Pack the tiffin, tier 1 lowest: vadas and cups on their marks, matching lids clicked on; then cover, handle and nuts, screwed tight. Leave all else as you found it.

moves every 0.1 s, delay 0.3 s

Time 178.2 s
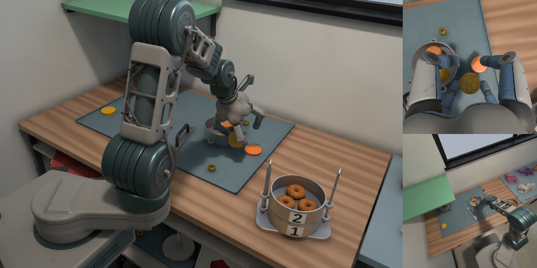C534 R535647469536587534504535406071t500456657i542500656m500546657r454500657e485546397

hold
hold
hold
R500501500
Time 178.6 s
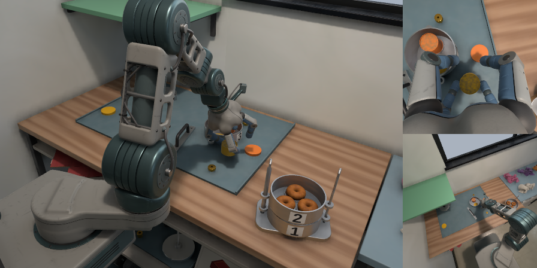C534 R531651465537587533503534406071t500456657i542500656m500546657r454500657e484545396

R500507500
R500512500500501501500
R499513500
R499511500
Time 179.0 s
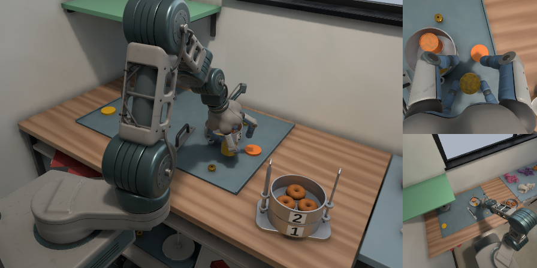C534 R531651465536587533503534406071t500456657i542500656m500546657r454500657e484545396

R500506499
hold
R500500500
hold
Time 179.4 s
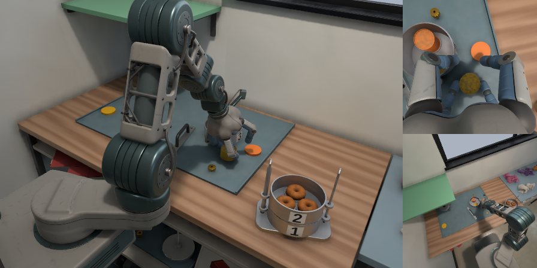C534 R531655465536588532501534406071t500456657i542500656m500546657r454500657e485547400

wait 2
Rt500499501i501500501r503500500
Rt500496501i504500501m500501500r499500500
Rt500494501i508500501m500504501r496500501
Rt500494500i508500500m500505500r495500500
Rm500505500r495500500
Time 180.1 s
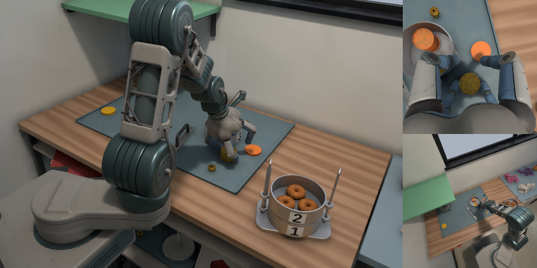C534 R531656465536588532502534406071t500456657i542500657m500546657r454500657e485547400

Ri503500500m500503500r497500500
Rm500501500r499500500
hold
R500497500
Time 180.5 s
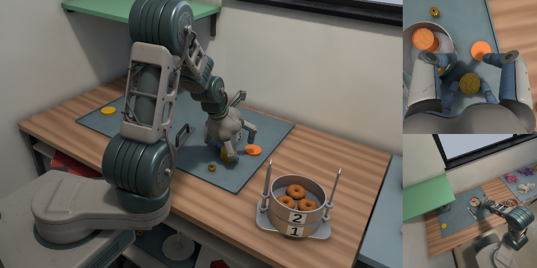C534 R531656465536588532502534406082t500449658i550500657m500551657r449500657e485547400

R500491500
R500486500
R500483500
R500486500
R500493500
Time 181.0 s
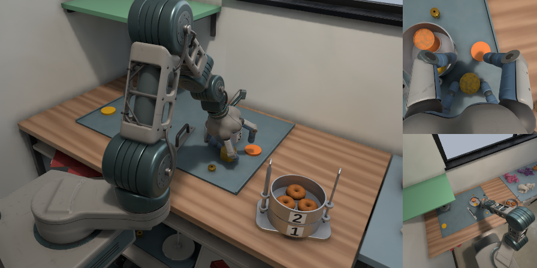C534 R531655465536588532502534406084t500449657i551500657m500552657r449500657e485547399

hold
hold
Rt500498501i504500501m500502501r496500501
Rt500487503i519500502m500512503r481500502
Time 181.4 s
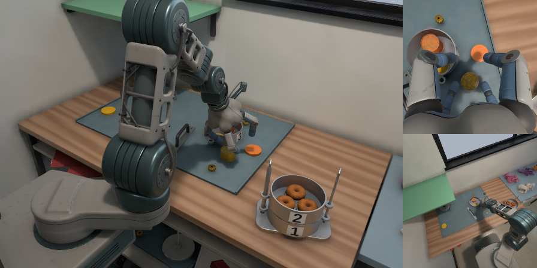C534 R531649465536587533502534406084t500449657i551500657m500552657r449500657e483545396

Rt500473503i543500499m500527503r457500499
Rt500467500i563500483m500531501r438500483
Rt500472497i546500485m500530497r455500485
Ri531500482r469500482
Ri515500489r485500489
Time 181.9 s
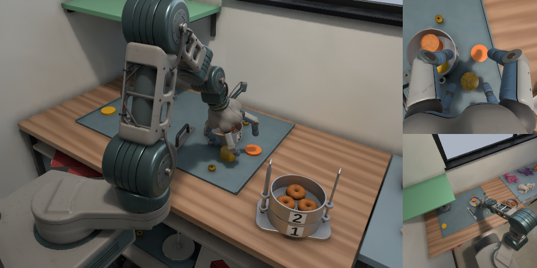C534 R531649465536587532502534406110t500435661i570500660m500563660r430500660e483545396

hold
Rr496500496
R500499500498497500500t500511500m500488500
R499498499493492501500r499500499
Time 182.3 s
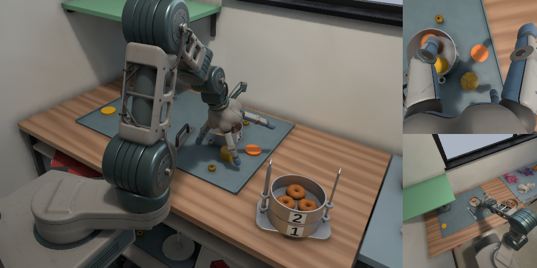C534 R531650465536588532502534406160t500408658i618500643m500591658r382500643e483545396

R498498498488486503500t500510499m500489499
R497498498484480505500t500510499m500490499
R497498497482476507500t500511500m500489500
R497498496481474508500t500512500m500488500e513509513
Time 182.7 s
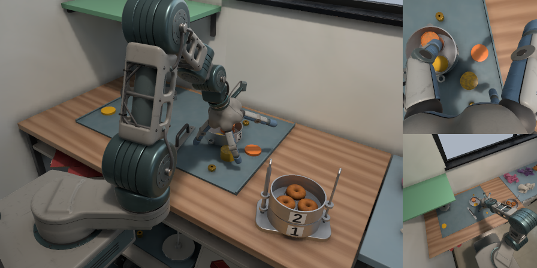C534 R531649464534589530506530405149t500416658i624500638m500584658r377500638e484545396

R497500497483475509500t500512500m500488500
R497503497486478509500t500511500m500488500
R497508498490482508500t500512500m500488500
R498514498493486506500t500512500m500488500
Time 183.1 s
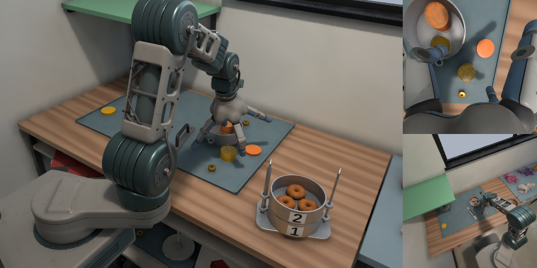C534 R529649463516598515537508407123t500429658i624500638m500571658r376500638e488547400

R499514498496491504500t500512500m500488500
R499508500498497502500t500512500m500488500
Rt500512500m500488500
Rt500505500m500490500
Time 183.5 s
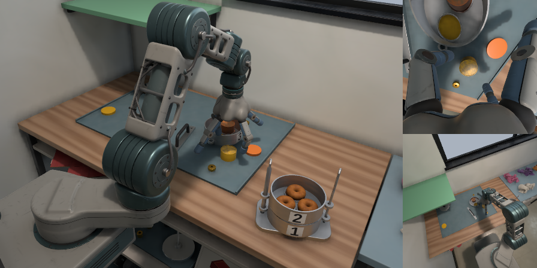C534 R527652461502600502561500421094t500444658i624500638m500557658r376500638e493551407

Rt500504500m500495500
Rt500503499m500498499
Rt500502500m500498500
R500505500t500503499i499500501m500495499r501500501
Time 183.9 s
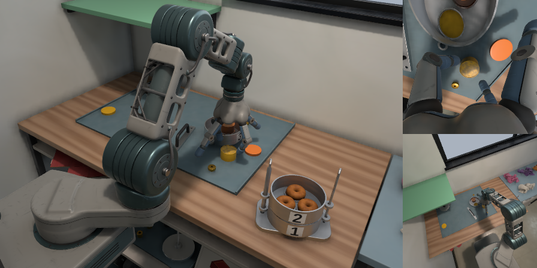C534 R527654461500600500563500423066t500458658i624500638m500543658r376500638e494552408

R500512500i496500503m500495499r502500503
R500514500t500499500i500500499m500500501r499500500
R500511500i501500499m500502501
R500506500t500499501r499500499
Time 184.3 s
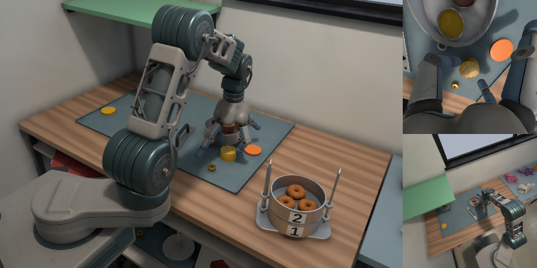C534 R527655461500600500563500422059t500461657i624500638m500539657r376500638e494553409

R500502500
hold
hold
Rt500505500m500495500
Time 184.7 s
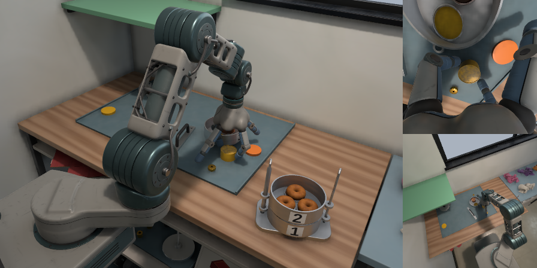C534 R527659461500600500563500422060t500460657i624500638m500539658r376500638e495554410

hold
Rt500506500m500494500
Rt500506500m500495500
Rt500502499m500497499
Rt500502499i497500503m500497499r503500503
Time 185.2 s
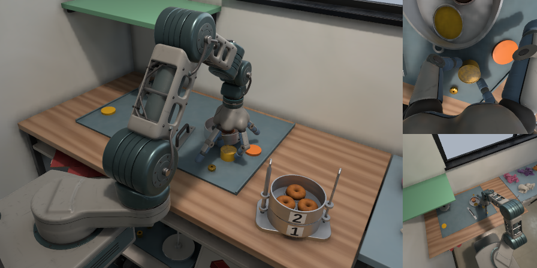C534 R527659461500600500563500422052t500465658i624500638m500536658r376500638e495554410

R500499500t500503499i495500505m500495499r505500505
R500492501
R500483502500499500500i498500501r502500502
R497476510500497500500
R493473519500494500500
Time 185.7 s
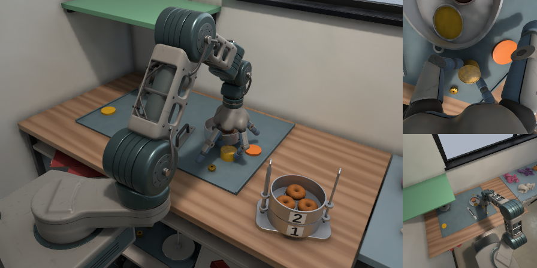C534 R527659461500600500563500422047t500467657i622500640m500533658r378500640e495554410

R490474531500490500500
R487479538500487500500
R487487540500487500500
R488495538500488500500
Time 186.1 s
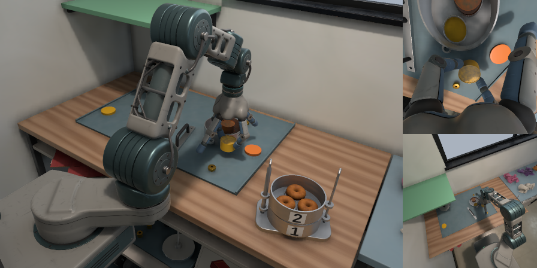C534 R526650466500600501566500425046t500468658i620500642m500533658r380500642e493552410

R491504528500491500500
R494509518500494500500
R497507509500497500500
R499503503
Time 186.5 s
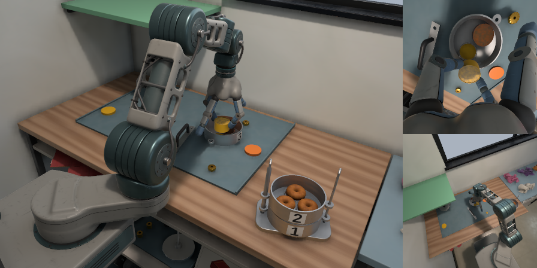C534 R521644482500600500579500439046t500468658i620500642m500533658r380500642e491555421

hold
hold
R500512499
R500525499
